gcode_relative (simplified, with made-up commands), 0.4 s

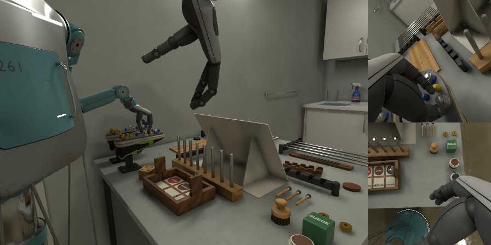R 412 -6 424, -72 23 -66, 69 19 -70, 96, tips 15 -12 123, 21 106 124, 4 106 125. L 145 603 196, 0 0 -100, -70 -71 0, 12, tips 15 -28 125, 16 -66 125, 6 -44 73. Base. Camera 482 -394 416, -13 97 -18, 99 13 -4

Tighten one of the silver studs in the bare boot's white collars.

T2 G91 G1 X-0.3 Y-1.8 Z0.8 A0.1 B-0.1 C48.2 S11.9
